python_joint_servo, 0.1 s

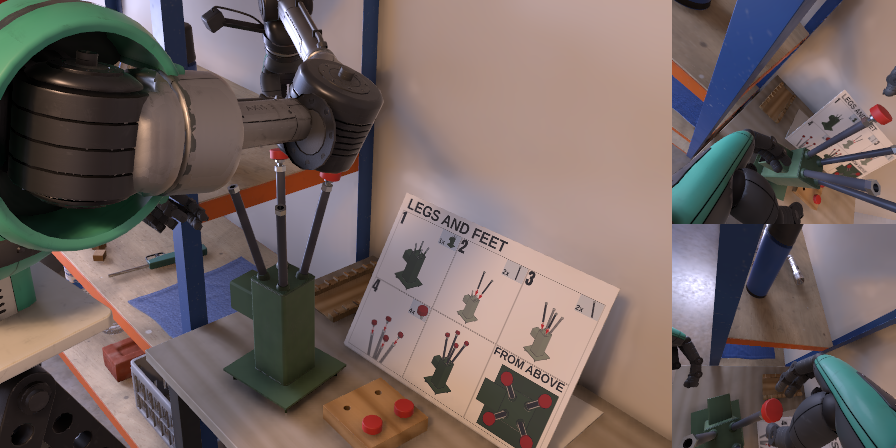R joints 75 5 -71 67 65 -76 12, 523 92 428, -17 -16 -97, 68 70 -23, 38, tips 15 21 125, 24 73 126, 6 74 126, -10 40 66, -21 39 60. L joints -1 70 -37 116 67 -15 91, 393 160 300, 13 -94 -33, -79 -30 54, 44, tips 14 -17 124, 24 -76 125, 6 -76 125, -10 -40 66, -22 -39 59. Torso joints 438. Base. Camera -284 -741 897, 66 58 -48, 66 -75 1
right.servo_j([1.313, 0.087, -1.239, 1.161, 1.135, -1.335, 0.204])
right.gripper.move(0.038)
right.move_thumb(0.015, 0.021, 0.125)
right.move_index(0.024, 0.073, 0.126)
right.move_middle(0.006, 0.074, 0.126)
right.move_ring(-0.010, 0.040, 0.066)
right.move_little(-0.021, 0.039, 0.060)
left.servo_j([-0.014, 1.214, -0.645, 2.026, 1.161, -0.262, 1.583])
left.gripper.move(0.044)
left.move_thumb(0.014, -0.017, 0.124)
left.move_index(0.024, -0.076, 0.125)
left.move_middle(0.006, -0.076, 0.125)
left.move_ring(-0.010, -0.040, 0.066)
left.move_little(-0.022, -0.039, 0.059)
torso.move(0.438)
base.move(0.000, 0.000, 0.000)

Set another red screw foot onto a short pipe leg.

right.servo_j([1.315, 0.192, -1.222, 1.375, 1.122, -1.398, 0.303])
right.gripper.move(0.043)
right.move_thumb(0.015, 0.018, 0.125)
right.move_index(0.024, 0.076, 0.126)
right.move_middle(0.006, 0.076, 0.126)
right.move_little(-0.022, 0.039, 0.059)
left.servo_j([-0.016, 1.212, -0.643, 2.028, 1.153, -0.264, 1.588])
left.move_thumb(0.015, -0.017, 0.124)
left.move_ring(-0.010, -0.040, 0.065)
